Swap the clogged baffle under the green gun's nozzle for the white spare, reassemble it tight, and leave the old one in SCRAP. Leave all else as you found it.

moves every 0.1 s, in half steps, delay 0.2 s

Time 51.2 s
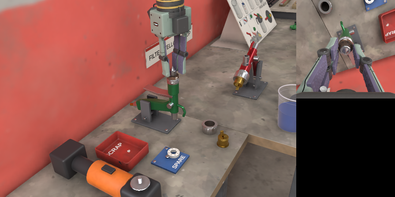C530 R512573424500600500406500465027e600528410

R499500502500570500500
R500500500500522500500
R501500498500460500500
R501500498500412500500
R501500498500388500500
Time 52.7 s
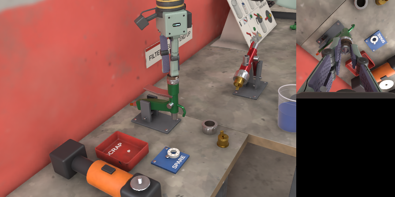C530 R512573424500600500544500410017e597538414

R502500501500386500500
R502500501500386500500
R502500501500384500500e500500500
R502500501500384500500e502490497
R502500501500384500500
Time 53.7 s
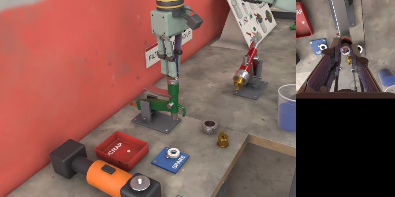C530 R512573424500600500548500588017e597540414

hold
hold
R500500500500500500500
R500500500500500500510
hold
R500500500500508500500
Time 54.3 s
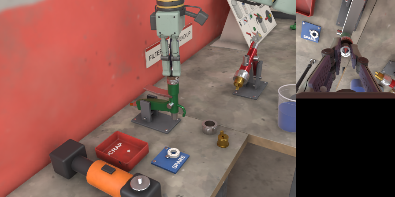C530 R512573424500600500529500596017e597541415

R500500500500546500500
R500500500500588500500
R500500500500610500500
R500498500500614500500
R500500500500616500500
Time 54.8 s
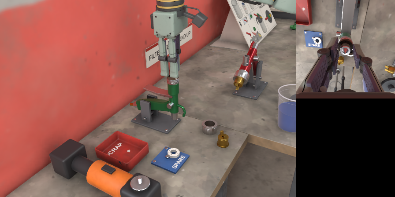C530 R512573424500600500565500576027e597540414

R500500500500614500500
R501500498499614502500
R500500500499614502500
R500500500500614500500
R500500500500616500500
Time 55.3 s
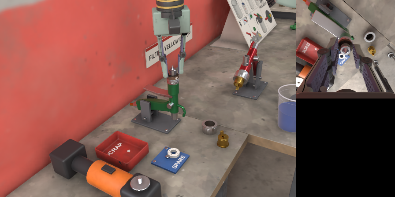C530 R512573424500600500598500482027e599536413

R500500500500614500500
R500500500500616500500
R498498499499616502500
R500500500499614502500
R500500500500612500500
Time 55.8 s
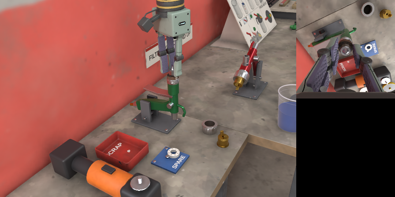C530 R512573424500600500533500406027e599530411

R500500500500616500500e499492497
R498498499500616500500
R500500500500614500500e501496498
R500500500500614500500e499506502
R500500500500616500500
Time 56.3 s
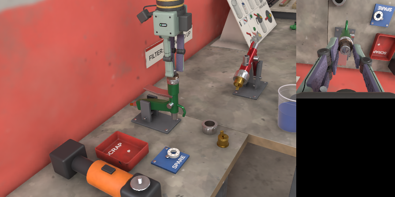C530 R512573424500600500436500423027e600527410

R499502502500614500500e500502500
R500500500500608500485e501504503
R500500500500572500500
R500500500500524500500
R500500500500460500500
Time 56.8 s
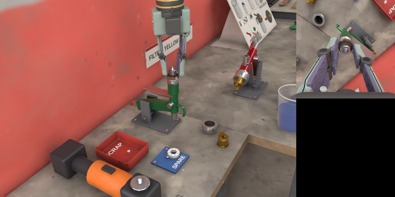C530 R512573424500600500401500512026e600528410

R500500500500412500500
R501500498500388500500
R501500498500384500492
R501500498500386500500
R501500498500382500500
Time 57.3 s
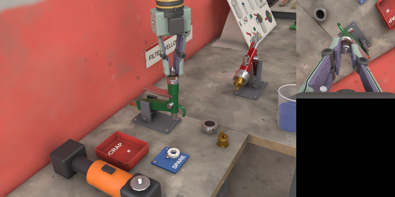C530 R512573424500600500415500448017e599532412

R501500498500384500500
R502500501500384500500
R502500501500384500500
R502500501501384498500
R502500501501384498500
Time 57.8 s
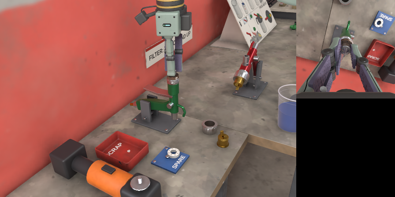C530 R512573424499600500493500400017e598537413

R502500501500384500500e499506502
R502500501500386500500e503496499
R502500501500384500500
R502500501500384500500
R502500501500384500500e500498500
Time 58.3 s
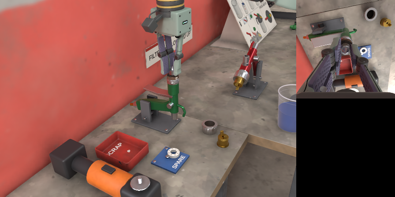C530 R512573424500600500582500443017e598538414

R502498501500384500500e502488497
R500498500502384501500
R500496500502386501500
R499496502500384500500
R499494502500384500500
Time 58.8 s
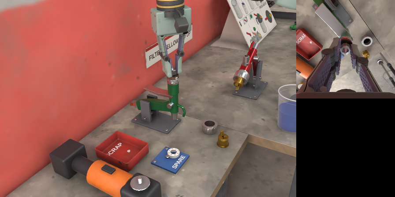C530 R512573424500600500590500543017e598539414

R500494500500392500500
R500496500500430500500
R500500500500472500500
hold
hold
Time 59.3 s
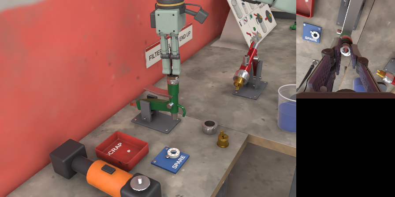C530 R512572424500600500529500596017e597541414

R498482499
R500464496500504500500
R514460478500514500500
R528474458500524500500
R540498438500528500500
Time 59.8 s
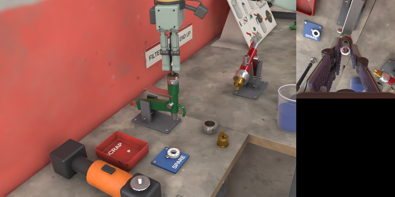C530 R512567423500600500531500595017e597538413

R547522423500530500500e562478505
R546554425498530499500e562484505
R540580438498530499500
R524604461496530500500
R510612483498530499500
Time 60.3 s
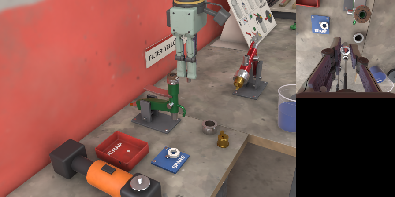C530 R523572406500600501554499584017e611536415

R503612495498530499500
R501606498499528502500
R500596500499526502500
R500576500500520500500
R500556500500512500500
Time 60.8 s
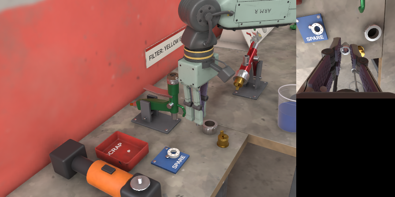C530 R525603403500600500576500565017e614547419

R500536500
R500516500
hold
R502502501
hold
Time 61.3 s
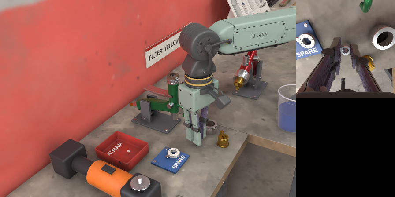C530 R525611402500600500579500561017e614551420

R502502501500500500516
hold
hold
hold
hold
hold
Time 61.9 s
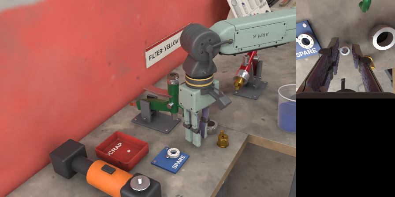C530 R525612403500600500579500561032e614551420

hold
hold
R500482500
R500462500
R500438500500496500500
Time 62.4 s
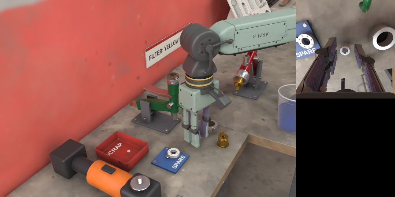C530 R525611403500600500579500561033e614550420

R498420499500490500511
R500404500501486498500
R499396502500486500500
R492398514500486500500
R483404527500484500500
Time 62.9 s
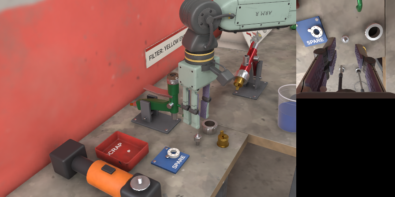C530 R525591403500600500574500567043e613541417

R469420547501484498500
R459442564501486498500
R455466571500486500500
R458486568500484500500
R467510555500484500500
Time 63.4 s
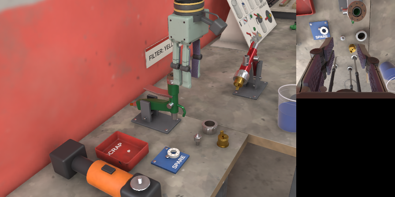C530 R518570414500600500565500576044e604534414

R478528536502486501500
R489534519502488501500
R496528507502492501500
R499518502
hold
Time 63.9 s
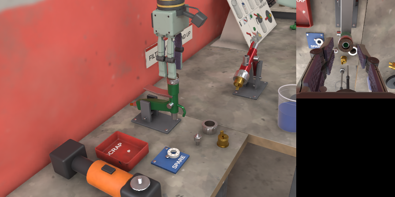C530 R512574424500600499554501584044e598538414

hold
hold
R500500500500500500480
hold
hold
hold
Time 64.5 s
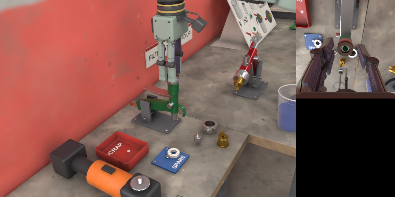C530 R512575424499600500554500584040e599539414

hold
hold
R500500500501500498494
hold
hold
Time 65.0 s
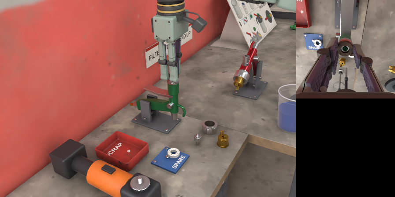C530 R512575424500600500554500584028e598538414

R500500500
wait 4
R497482498
R491466492
R471468478
R450484463500502500500
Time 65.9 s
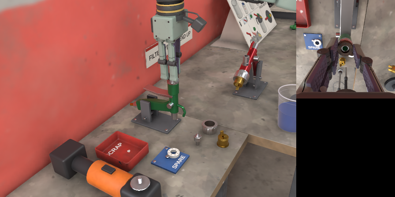C530 R511573424500600500554500584028e597537413

R430500446500504500500
R417510436
R411522431502504501500
R412534432
R420552439499504502500
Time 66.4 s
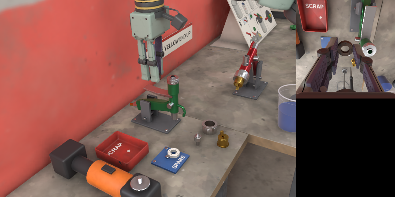C530 R495571411501600500555500583028e579536406

R428570445
R450586463499504502500
R470594477
R486592489502502501500
R495578497502502501500
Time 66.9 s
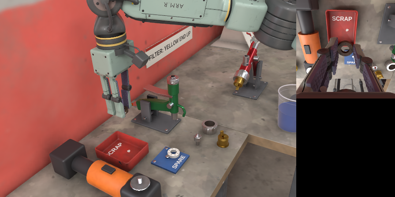C530 R477591397500600500558500581028e566545401

R499554502
R500536500
R500518500
hold
hold
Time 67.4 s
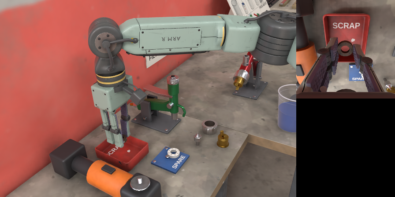C530 R476604397500600500559500581028e566551402

hold
R500512504
R499526506
R499540506
R499542502
R500534500
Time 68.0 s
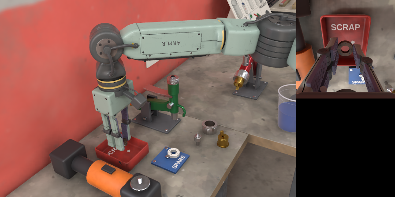C530 R476608398500600501559500581028e566554403

R500524500
hold
R500504500
hold
hold
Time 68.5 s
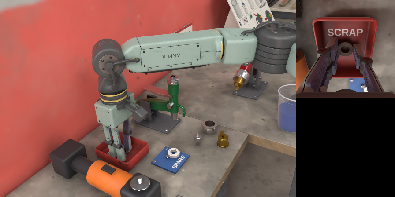C530 R476615398500600501559500581028e566556403

R500500500498500499510
hold
R500500500500500500500
hold
hold
hold
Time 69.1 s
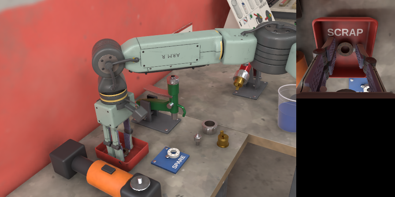C530 R476615398500600500559500581038e566557403

R500480500
R500458500500504500500
R505440499500524500500
R515438498500550500506
R541450494500578500500
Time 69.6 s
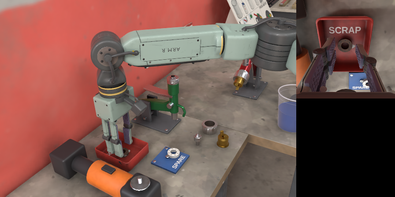C530 R476607398500600500564500577038e566553403

R566470491500594500500
R581488491500602500500
R583496490498606499500
R584506488498606499500e578476529
R582514489498604499500e575474523
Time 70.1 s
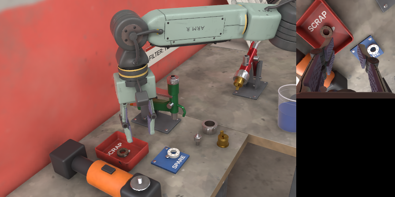C530 R493600396500600501600500503044e582545410

R569532491498606499500
R549544492498602499500
R525544497498582499500
R508534498498558499500
R500518500500528500500
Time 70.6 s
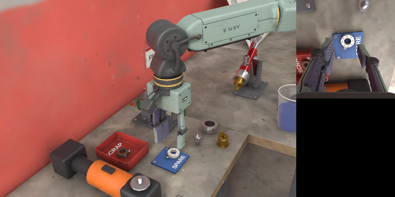C530 R508608393500600500562500421044e596542414

R500506500500510500500
R500500500
hold
R500502500
R500510500
R501516498
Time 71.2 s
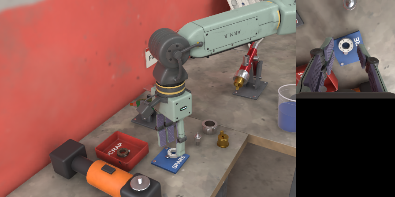C530 R508610393500600500555500416044e596542414

R501518498
R501514498
R500508500
hold
R500500500
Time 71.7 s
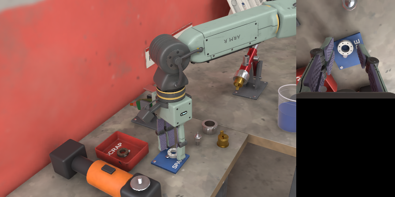C530 R508614393500600500555500417044e595544415

R500500500500500500479
hold
R500500500
hold
hold
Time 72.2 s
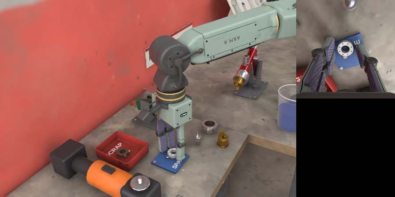C530 R508614393500600500555500417034e595544415

hold
hold
R500500500500500500493
R500500500500500500504
hold
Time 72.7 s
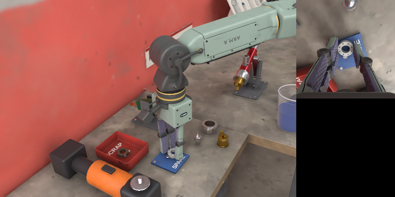C530 R508614393500600500555500417028e595544415

hold
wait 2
R500482500
R500460500
R500436500
R500420500
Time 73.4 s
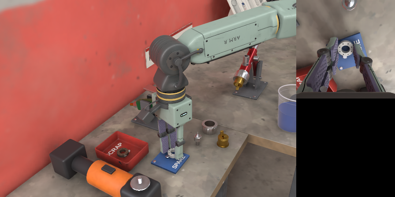C530 R508611393500600500555500417028e596542414

R499404502
R501398505e501474491
R503398518e500488496
R503402537
R506418560
